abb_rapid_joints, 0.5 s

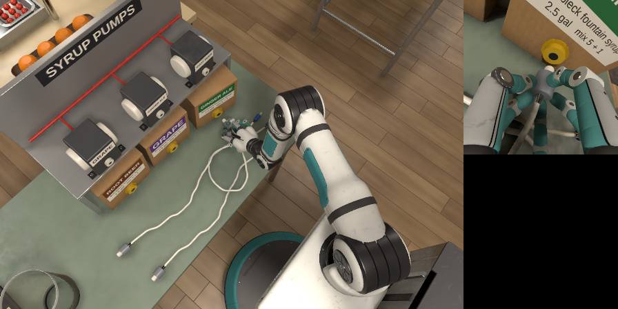R joints 31 86 93 -18 -59 108, 609 -256 50, 83 -20 -52, -37 -89 -26, 25, tips 0 -22 146, 24 -7 145, 11 19 145, -11 14 143, -18 -6 144. Torso joints 954. Base. Camera 245 256 1321, 21 -31 -93, -77 -64 4
MoveAbsJ [31.3,86.3,93.4,-18.0,-58.8,108.0], vmax, fine, tool0;
g_MoveTo 24.6;
Set_thumb [0.0,-21.8,145.7];
Set_index [23.9,-7.2,145.3];
Set_middle [10.9,18.6,145.2];
Set_ring [-10.8,13.9,143.4];
Set_little [-17.6,-5.6,143.8];
Set_torso [953.9];
Set_base [0.0,0.0,0.0];

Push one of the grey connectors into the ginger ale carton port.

MoveAbsJ [30.9,86.7,89.3,-19.3,-54.0,109.6], vmax, fine, tool0;
g_MoveTo 9.1;
Set_thumb [0.0,-17.3,143.7];
Set_index [18.4,-6.2,142.9];
Set_middle [9.2,12.8,143.1];
Set_ring [-10.8,13.9,144.4];
Set_little [-17.6,-4.6,142.8];
